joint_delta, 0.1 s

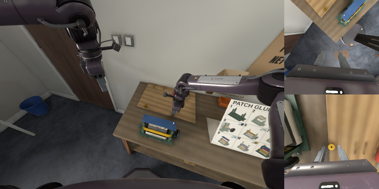R joints 101 36 -127 88 -60 10 -111, 526 -231 859, 0 0 -100, 95 -30 0, 39. L joints 146 31 -123 103 -82 45 81, 452 166 1180, 0 0 -100, -94 -35 0, 44. Torso joints 739. Base. Camera 137 -1 1450, 69 0 -73, 0 -100 0

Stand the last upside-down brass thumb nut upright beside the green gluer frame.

R501441526463474525525500 L499500499498500500498500 B500500500
